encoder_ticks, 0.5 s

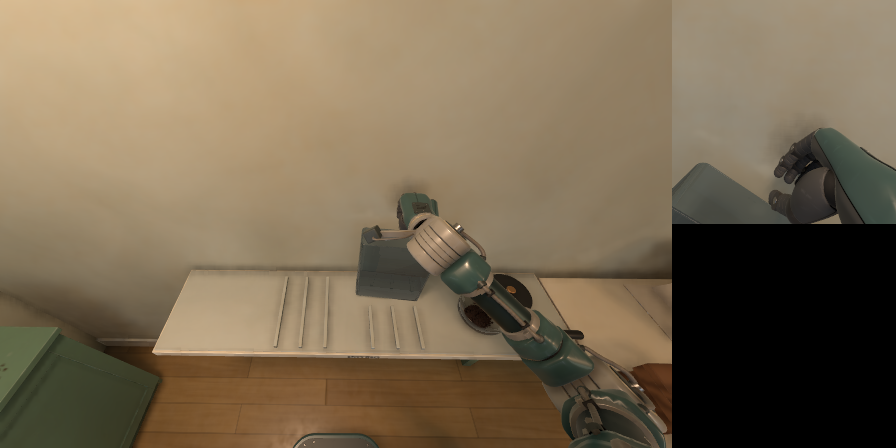R joints 26 42 -32 128 5 -79 51, 553 -165 1166, 43 -4 -90, 90 -8 44, 15, tips 15 32 125, 21 61 126, 4 62 125, -12 63 122, -28 65 109. Torso joints 885. Base. Head 0 47. Camera 132 -4 1606, 68 0 -73, 0 -100 0
2345,2529,1685,3507,2106,1150,2632,15,15,32,125,21,61,126,4,62,125,-12,63,122,-28,65,109,885,0,0,2048,2049,2582

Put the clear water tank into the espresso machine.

2293,2531,1679,3479,2061,1214,2651,15,15,32,125,21,62,125,4,62,125,-12,63,122,-28,64,109,885,0,0,2048,2050,2582
